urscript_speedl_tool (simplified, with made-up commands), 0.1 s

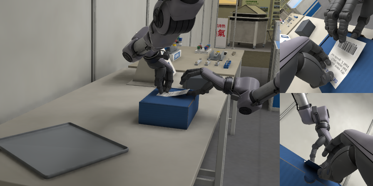R 181 309 1357, -84 50 20, -49 -86 11, 30, tips 15 24 124, 22 69 126, 5 69 126, -13 70 122, -33 70 109. L 98 328 1382, 0 100 0, -59 0 -81, 15, tips 16 -34 123, 22 -63 124, 5 -65 124, -13 -67 122, -32 -68 109. Base. Camera 1242, 1 24 97, 100 -3 0

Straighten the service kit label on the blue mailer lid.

right: speedl(in_tool([-0.001, -0.009, -0.019, 0.00, 0.00, 0.00]), a=5)
right: rq_move(175)
right: set_thumb([0.000, 0.000, 0.000])
right: set_index([0.000, 0.000, 0.000])
right: set_middle([0.000, 0.000, 0.000])
right: set_ring([0.000, 0.000, 0.000])
right: set_little([0.000, 0.000, 0.000])
left: speedl(in_tool([0.000, 0.000, 0.000, 0.00, 0.00, 0.00]), a=5)
left: rq_move(194)
left: set_thumb([0.000, 0.000, 0.000])
left: set_index([0.000, 0.000, 0.000])
left: set_middle([0.000, 0.000, 0.000])
left: set_ring([0.000, 0.000, 0.000])
left: set_little([0.000, 0.000, 0.000])
set_base([0.000, 0.000, 0.00])
